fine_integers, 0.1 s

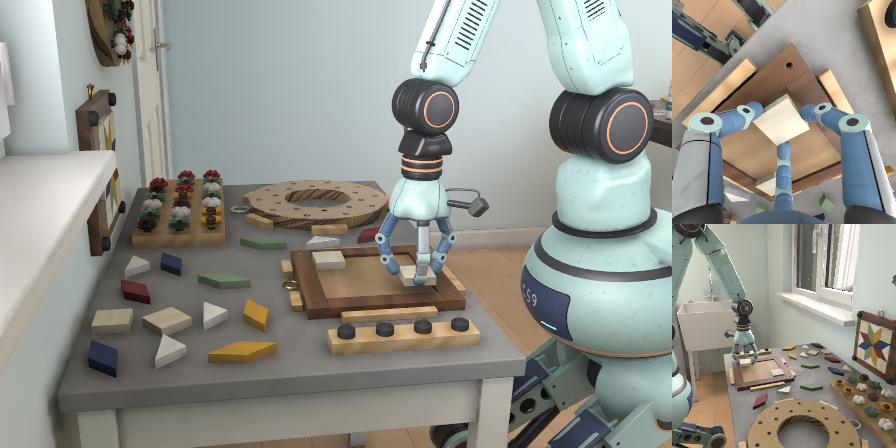R 283 40 44, 0 1 -100, 96 27 0, 51, tips 0 -36 147, 25 15 145, -31 17 146. Base. Camera 667 945 443, -26 -91 -32, -96 27 1
28300,4039,4367,-18908,-25037,-50,5112,0,-3572,14655,2527,1485,14534,-3121,1724,14648,0,0,0

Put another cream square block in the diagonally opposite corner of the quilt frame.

28353,4162,3667,-18290,-25586,16,3635,0,-3185,14606,2504,1452,14544,-2716,1222,14527,-5,-3,0
